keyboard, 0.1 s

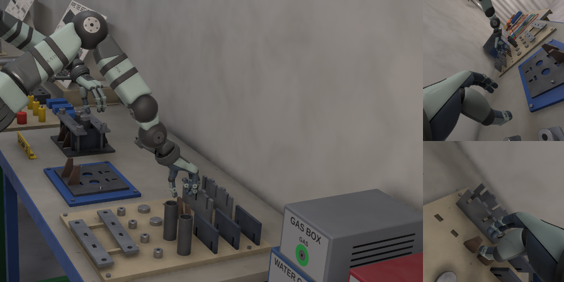R -28 704 1611, 0 100 1, 88 0 48, 27, tips 13 20 105, 20 59 105, 5 59 105, -8 34 55. L -327 625 2034, 26 94 -23, -70 34 63, 50, tips 13 -8 104, 20 -70 105, 5 -71 106, -8 -34 55. Base. Camera 1645, 2 33 94, 100 -7 0

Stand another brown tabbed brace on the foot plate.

R> x1
